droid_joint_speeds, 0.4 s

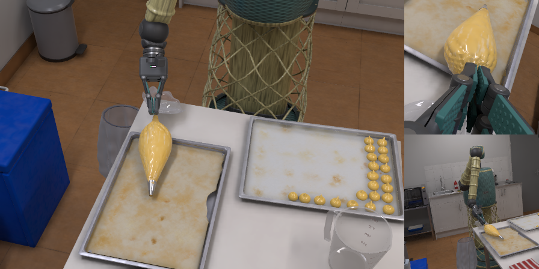R joints 134 -10 -12 126 149 -48 23, 740 -226 937, 74 19 -65, 26 -97 1, 2. Torso joints 661. Camera 1821 152 1975, -69 -15 -71, -23 97 2

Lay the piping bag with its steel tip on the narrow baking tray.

[-0.02, 0.10, -0.03, -0.04, -0.23, -0.05, -0.03, 1.00, 0.000]
